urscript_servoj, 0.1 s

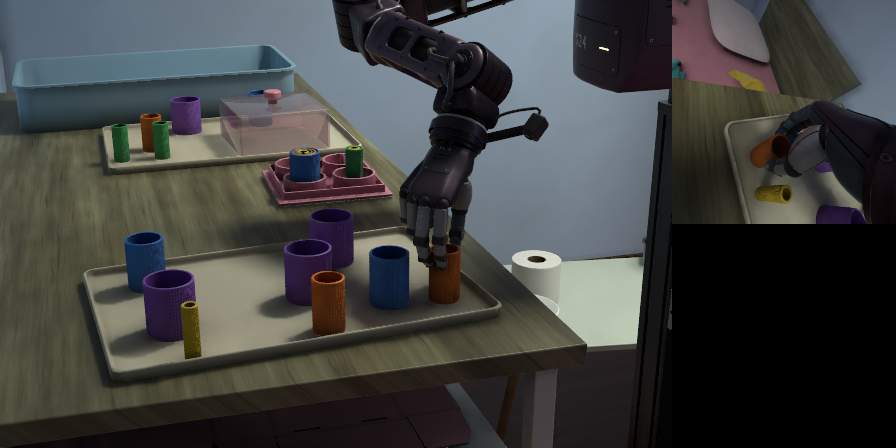R joints 78 3 -101 109 39 -69 74, 383 180 60, 0 0 -100, 73 68 0, 30, tips 13 15 105, 21 58 106, 5 58 106, -8 34 55, -18 33 50. Torso joints 635. Base. Camera 745 1162 475, -22 -91 -34, -97 24 -2
servoj([1.3647, 0.0513, -1.7624, 1.8974, 0.6846, -1.2124, 1.2839])
rq_move(159)
set_thumb([0.013, 0.015, 0.105])
set_index([0.021, 0.058, 0.106])
set_middle([0.005, 0.058, 0.106])
set_ring([-0.008, 0.034, 0.055])
set_little([-0.018, 0.033, 0.050])
set_torso([0.635])
set_base([0.000, 0.000, 0.0000])

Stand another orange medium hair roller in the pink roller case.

rq_move(207)
set_thumb([0.013, 0.021, 0.104])
set_index([0.020, 0.055, 0.106])
set_middle([0.005, 0.055, 0.104])
set_little([-0.017, 0.033, 0.050])
set_base([0.000, 0.000, -0.0004])
